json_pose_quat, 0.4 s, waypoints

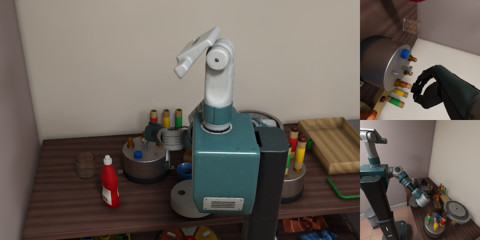R 236 -538 1029, -21 -87 -44, 97 -23 -1, 21, tips 15 28 124, 24 64 125, 6 64 125, -10 42 56, -22 42 51. Base. Camera 128 1001 2010, 1 -86 -51, -100 -2 1
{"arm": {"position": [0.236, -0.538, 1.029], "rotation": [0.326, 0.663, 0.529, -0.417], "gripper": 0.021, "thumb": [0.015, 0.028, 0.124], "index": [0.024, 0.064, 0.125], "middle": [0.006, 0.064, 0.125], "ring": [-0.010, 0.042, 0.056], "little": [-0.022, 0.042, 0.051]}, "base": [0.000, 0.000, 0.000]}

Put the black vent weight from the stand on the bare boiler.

{"arm": {"position": [0.248, -0.524, 0.994], "rotation": [0.378, 0.589, 0.611, -0.370], "gripper": 0.006, "thumb": [0.017, 0.042, 0.120], "index": [0.023, 0.057, 0.123], "middle": [0.006, 0.056, 0.123], "ring": [-0.010, 0.041, 0.057]}}
